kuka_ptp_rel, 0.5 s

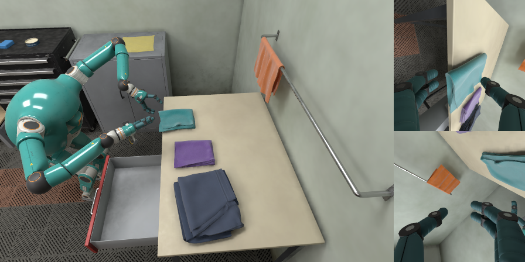R joints 98 78 -60 114 0 -17 -42, 659 -77 1007, 73 68 1, -49 54 -68, 42, tips 0 -30 145, 12 29 146, -12 29 146. L joints 143 77 -115 130 41 -62 -70, 599 188 856, 78 -2 -63, 63 14 77, 79, tips 0 49 146, 12 -48 146, -12 -47 147. Torso joints 303. Base. Camera 1002 -843 1802, -9 67 -74, 99 13 0

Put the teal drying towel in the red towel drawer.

R: PTP_REL {A1 18.81, A2 -15.41, A3 -16.67, A4 -2.72, A5 25.27, A6 -19.69, A7 -22.77}
R: GRIP(42.2)
L: PTP_REL {A1 -0.16, A2 -0.16, A3 -0.08, A4 -0.05, A5 -0.17, A6 0.01, A7 0.18}
L: GRIP(79.9)
SET_torso({t1 1.1})
